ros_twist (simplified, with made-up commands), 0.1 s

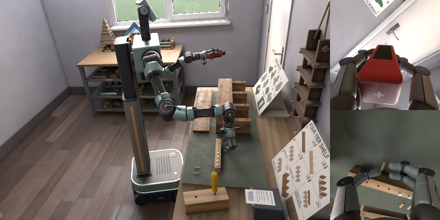R 435 -581 850, 0 0 -100, 18 -98 0, 15, tips 0 -17 129, 12 15 131, -12 16 131. L 590 269 1087, 100 -2 1, 2 65 -76, 35, tips 0 25 144, 12 -27 146, -12 -27 147. Base. Camera 98 -1685 1784, 1 86 -51, 99 -7 -10

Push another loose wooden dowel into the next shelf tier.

right_twist: {linear: {x: 0.000, y: 0.000, z: 0.000}, angular: {x: 0.00, y: 0.00, z: 0.00}}
right_gripper: {position: 0.015}
right_thumb: {thumb_x: 0.000, thumb_y: 0.000, thumb_z: 0.000}
right_index: {index_x: 0.000, index_y: 0.000, index_z: 0.000}
right_middle: {middle_x: 0.000, middle_y: 0.000, middle_z: 0.000}
left_twist: {linear: {x: 0.004, y: -0.001, z: -0.002}, angular: {x: 0.00, y: 0.00, z: 0.00}}
left_gripper: {position: 0.020}
left_thumb: {thumb_x: 0.000, thumb_y: 0.000, thumb_z: 0.000}
left_index: {index_x: 0.000, index_y: 0.000, index_z: 0.000}
left_middle: {middle_x: 0.000, middle_y: 0.000, middle_z: 0.000}
cmd_vel: {linear: {x: 0.000, y: 0.000}, angular: {z: 0.00}}
